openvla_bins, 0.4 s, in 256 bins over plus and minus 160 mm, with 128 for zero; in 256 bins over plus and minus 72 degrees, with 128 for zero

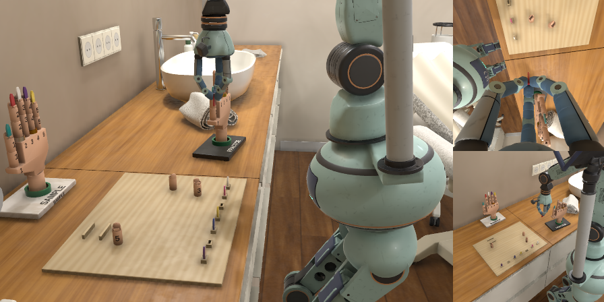R -28 -137 1079, 0 94 34, -70 -24 67, 0, tips 0 -9 146, 7 4 146, -5 3 146. Base. Camera 482, -1 -93 -36

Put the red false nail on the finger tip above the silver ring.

129 73 185 128 131 130 1 128 128 128 128 128 128 128 128 128 128 128 128
